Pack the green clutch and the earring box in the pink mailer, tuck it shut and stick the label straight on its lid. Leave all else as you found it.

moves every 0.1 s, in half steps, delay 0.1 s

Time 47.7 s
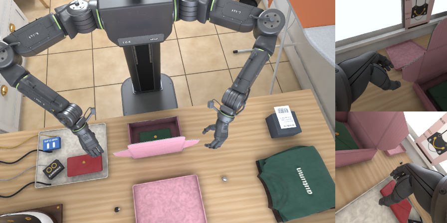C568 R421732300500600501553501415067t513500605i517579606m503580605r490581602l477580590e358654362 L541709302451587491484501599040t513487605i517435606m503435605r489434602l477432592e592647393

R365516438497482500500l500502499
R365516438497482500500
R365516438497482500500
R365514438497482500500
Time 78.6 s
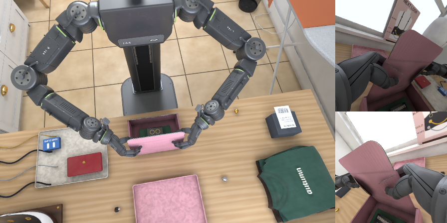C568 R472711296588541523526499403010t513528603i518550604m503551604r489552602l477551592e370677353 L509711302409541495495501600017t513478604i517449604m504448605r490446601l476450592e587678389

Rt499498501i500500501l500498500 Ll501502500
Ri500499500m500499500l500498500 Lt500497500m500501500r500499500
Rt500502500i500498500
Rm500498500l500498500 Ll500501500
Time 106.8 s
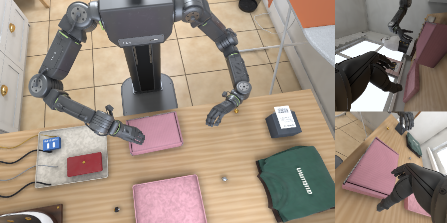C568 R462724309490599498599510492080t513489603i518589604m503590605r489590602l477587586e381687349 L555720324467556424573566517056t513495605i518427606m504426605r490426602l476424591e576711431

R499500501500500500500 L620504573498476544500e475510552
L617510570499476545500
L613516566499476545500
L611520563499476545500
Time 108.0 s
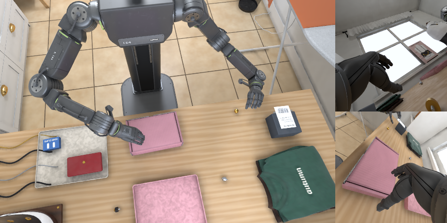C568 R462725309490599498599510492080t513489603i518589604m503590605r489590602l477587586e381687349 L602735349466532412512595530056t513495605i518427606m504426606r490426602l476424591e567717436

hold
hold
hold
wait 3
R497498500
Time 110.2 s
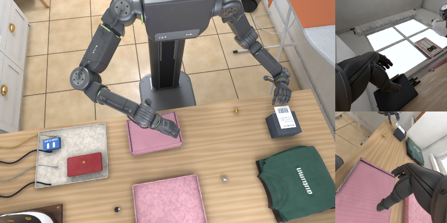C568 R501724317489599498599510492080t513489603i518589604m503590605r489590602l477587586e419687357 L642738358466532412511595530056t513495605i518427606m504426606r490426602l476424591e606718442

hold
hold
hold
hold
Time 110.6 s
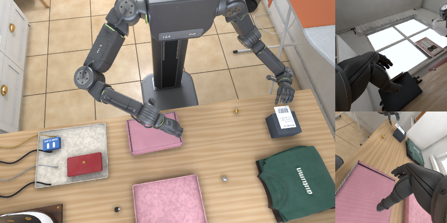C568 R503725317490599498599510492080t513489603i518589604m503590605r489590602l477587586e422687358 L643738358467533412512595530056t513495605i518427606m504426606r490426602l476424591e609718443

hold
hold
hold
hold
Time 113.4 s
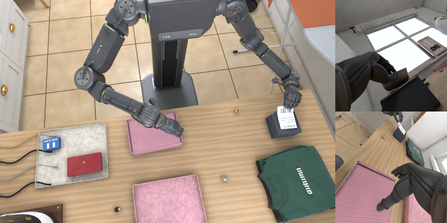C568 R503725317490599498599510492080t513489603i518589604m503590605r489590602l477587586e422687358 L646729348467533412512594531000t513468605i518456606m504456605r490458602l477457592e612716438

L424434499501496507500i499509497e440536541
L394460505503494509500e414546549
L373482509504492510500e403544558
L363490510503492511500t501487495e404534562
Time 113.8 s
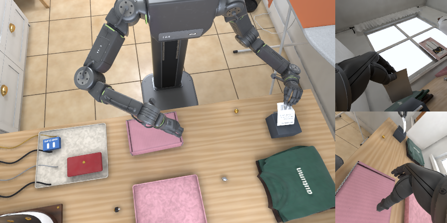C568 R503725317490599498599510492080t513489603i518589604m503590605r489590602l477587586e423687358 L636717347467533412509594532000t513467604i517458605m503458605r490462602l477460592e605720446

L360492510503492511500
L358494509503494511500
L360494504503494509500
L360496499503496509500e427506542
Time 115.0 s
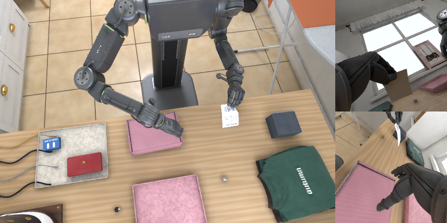C568 R503725317490599498599510492080t513489603i518589604m503590605r489590602l477587586e423687358 L569716344471534410495593536000t513467604i517459605m503458605r490462602l477460592e569726463

L369504473
L376504475e445506475
L396502478e465504478
L421502484e485504481
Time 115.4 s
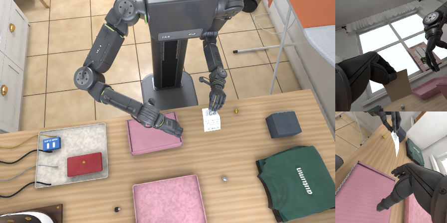C568 R503725317490599498599510492080t513489603i518589604m503590605r489590602l477587586e423687358 L548717339471534410495593536000t513467604i517459605m503458605r490462602l477460592e557728460

L452502491
hold
hold
hold
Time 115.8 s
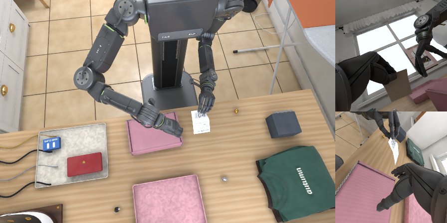C568 R503725317490599498599510492080t513489603i518589604m503590605r489590602l477587586e423687358 L538717337471534411496593536000t513467604i517459605m503458605r490462602l477460592e555728457

L500500503
hold
B500497500
B500488500
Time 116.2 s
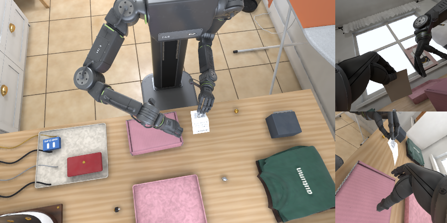C568 R503725317490599498599510492080t513489603i518589604m503590605r489590602l477587586e423687358 L537717337470534411496593537000t513467604i517459605m503458605r490462602l477460592e555728457

B501475500
Lt500488496 B502462500
B502451500
B502444500
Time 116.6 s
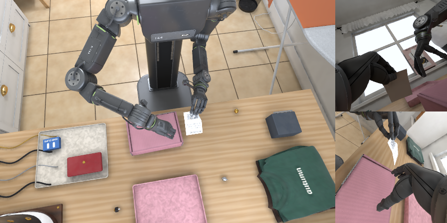C568 R492724315490599498599510492080t513489603i518589604m503590605r489590602l477587586e413687356 L526717334470534411496593536000t512467604i517459605m503458605r490462602l477460592e546728455

B502441500
B503441500
B502444500
B502451500
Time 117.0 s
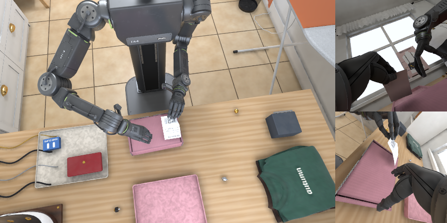C568 R467725310490599498599510492080t513489603i518589604m503590605r489590602l477587586e390687351 L501717329470534411496593536000t512467604i517459605m503458605r490462602l477460592e522728451

Lt501488495m501505497 B502460500
B501472500
B500485500
hold
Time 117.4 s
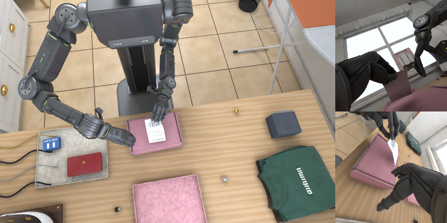C568 R451725307490600498599509492080t513489603i518589604m503590605r489590602l477587586e372687347 L486717326471534411496593537000t512467604i517459605m504458605r490462602l477460592e505728447

hold
hold
hold
hold
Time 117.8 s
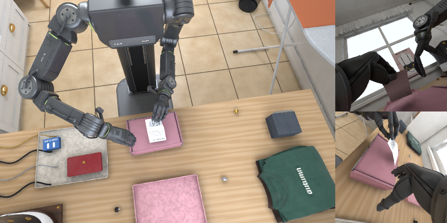C568 R452725307490599498599510492080t513489603i518589604m503590605r489590602l477587586e371687347 L487717326470534411496593536000t512467604i517459605m504458605r490462602l477460592e504728447

hold
hold
hold
hold
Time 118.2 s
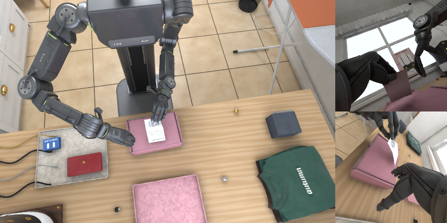C568 R452725307490599498599510492080t513489603i518589604m503590605r489590602l477587586e371687347 L486717326470534411496593537000t512467604i517459605m504458605r490462602l477460592e503728447

Le523504498
Le538506496
Le548506495
Le544504494
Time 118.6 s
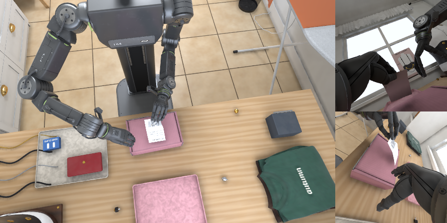C568 R452725307490599498599510492080t513489603i518589604m503590605r489590602l477587586e371687347 L486717326470534411496593536000t512467604i517459605m504458605r490462602l477460592e506728447

Le538504494
L500504503e526502495
L499514501498496507500e489500500
L497528503497492514500e455496505
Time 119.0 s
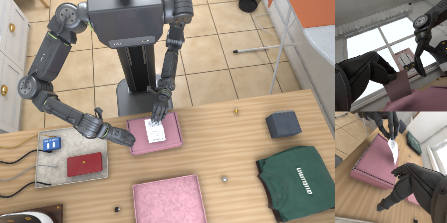C568 R452725307490599498599510492080t513489603i518589604m503590605r489590602l477587586e371687347 L486717326471534411496593536000t512467604i517459605m504458605r490462602l477460592e512729446

L494538506497492517500
L494544511497494514500
L495544515e476494509
R506500503 L497542517e493496510
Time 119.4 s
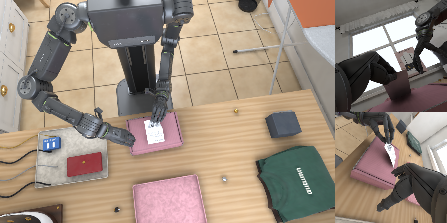C568 R452725307490599498599510492080t513489603i518589604m503590605r489590602l477587586e371687347 L485723327472530409487593534000t512467604i517459605m504458605r490462602l477460592e505728447

R528502506 L498536518e501496510
R556506512 L500530517500498500500e500496508
R587510519 L500520511
R606514523
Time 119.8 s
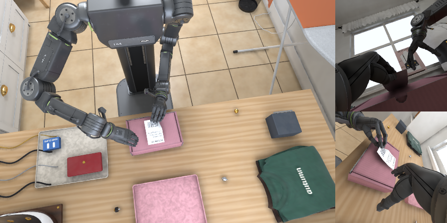C568 R457725308490599498599510492080t513489603i518589604m503590605r489590602l477587586e374687346 L485729330472529409486593534000t512467604i517459605m504458605r490462602l477460592e504727449

R610522525
R597530523
R568538518
R537544512
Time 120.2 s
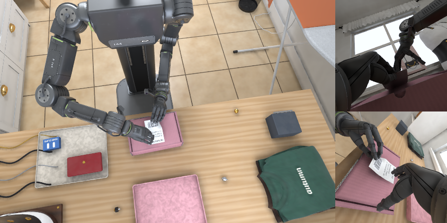C568 R473729311489599498599510492080t513489603i518589604m503590605r489590602l477587586e386691342 L485730330472529409486593534000t512467604i517459605m504458605r490462602l477460592e504727450

R515540507
R504532504
R500518503
R500512503
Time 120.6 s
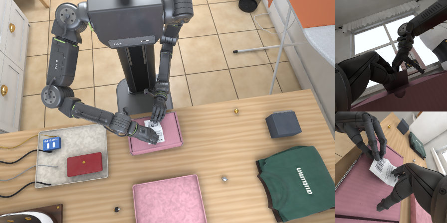C568 R477735312490599497599509492080t513489603i518589604m503589605r489590602l477587586e390694343 L485730330472529409486593534000t512467604i517459605m504458605r490462602l477460592e504727450

hold
hold
hold
hold
Rm501502501
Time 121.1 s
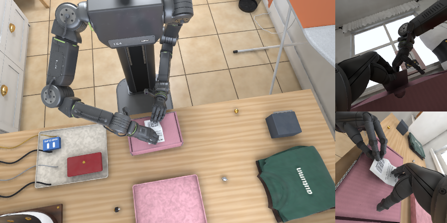C568 R477735312492600497599508492080t513489603i518589604m503589604r489590602l477587586e390695343 L485730330472529409486593534000t512467604i517459605m504458605r490462602l477460592e504727449

Rm501502502
hold
hold
Lt502489496i500507497
Rm500503501 Lt501495499i500503499m500502499
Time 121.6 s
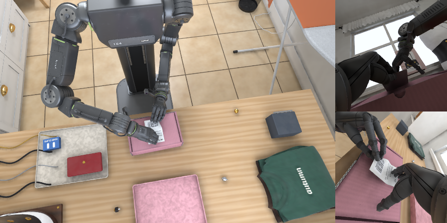C568 R477735312492600497599508492080t513489603i518589604m503589606r489590602l477587586e390695343 L485730330472529409486593534000t512467604i517459605m504458605r490462602l477460592e504727449

Lt500501500i500499500m500499500
L500500503r500499500l500499500
Lt500501500i500497501m500498500r500498500l500498500
Rm500504500 Lt500501500i500496501m500497500r500497500l500497500
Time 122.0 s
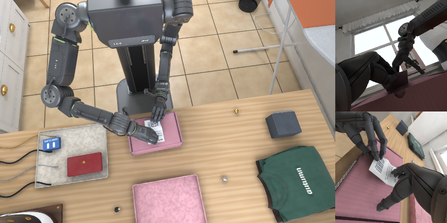C568 R477735312492600497599507492080t513489603i518589604m503589606r489590602l477587586e390695343 L484730330472529409486593534000t512470604i517460605m504457604r490461602l477460592e504727449

Lt500502500i500494501m500496500r500496500l499496500
Lt501510500i500486501m500490501r500488500l500487500
Lt501512499i500486500m500490500r500485500l500487500
Rm501504500 Lt501512499m499492500l500490500
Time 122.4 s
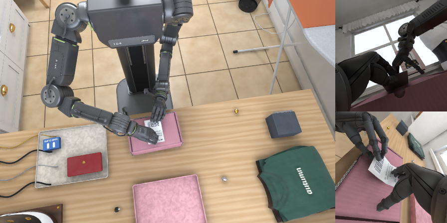C568 R477735312492600497599507492080t513489603i518589604m503589606r489590602l477587586e390695343 L484730330472529408486593534010t512474604i517452607m504451605r490454602l476451592e504727450

Lt502509499m499496500l500494500
Rm501504499 Lt502505500
hold
Rm500505499 Lt502500501i501500500l500499500
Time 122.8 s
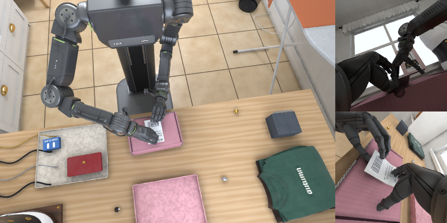C568 R477735312492600497599508492080t513489603i518589604m504589605r489590602l477587586e390695343 L484730330472529409486593534028t512485603i517444605m503445605r490444602l477443592e504727449

Lt502498501
Lt502497501
Rm500505501 Lt502497500
L500500506t502497500
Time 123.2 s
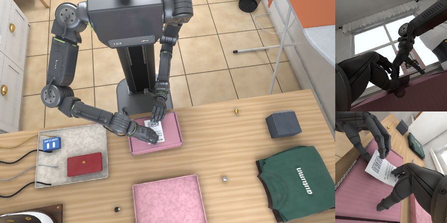C568 R477735312492600497599508492080t513489603i518589604m503590604r489590602l477587586e390695343 L484730330472529409486593534026t513483604i518444605m503445605r490444602l477443592e504727450

L498500513t502497500
L498498521
L497498525t501497500
L497498525t499497500
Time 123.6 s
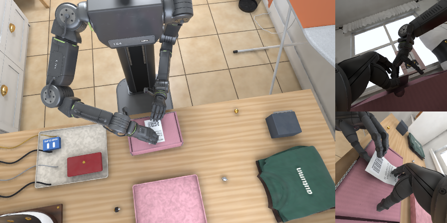C568 R477735312492600497599508492080t513489603i518589604m504590605r489590602l477587586e390695343 L484730332472529409486593534023t514480604i518444605m503445605r490444602l477443592e503726451

L497500525
L497500525t499498500
Rm500504500 L497500525e504490521
L498500521
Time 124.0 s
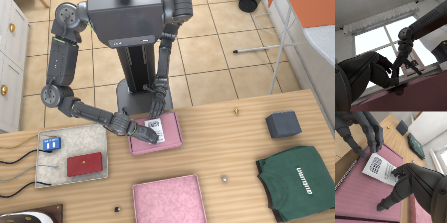C568 R477735312492600497599508492080t513489603i518589604m503590605r489590602l477587586e390695343 L483730336472530409486593534021t513477604i518444605m503445605r490444602l477443592e503725455

hold
Rm500503500
hold
hold
hold
